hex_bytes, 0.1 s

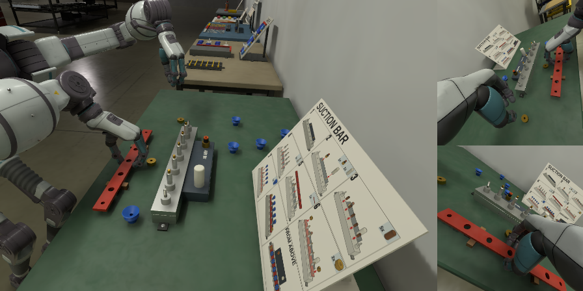R -256 468 620, 0 100 0, 100 0 -4, 29, tips 21 33 153, 34 82 154, 8 82 154. L -160 312 935, 0 100 1, -66 0 75, 18, tips 21 -39 153, 34 -77 155, 9 -77 154. Base. Camera 497, 3 54 84, 100 -5 0

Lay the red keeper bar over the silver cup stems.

7FB82A7B1800800800E24800800800800800800800800800800800800800800800D7C800800800800800800800800800800800800
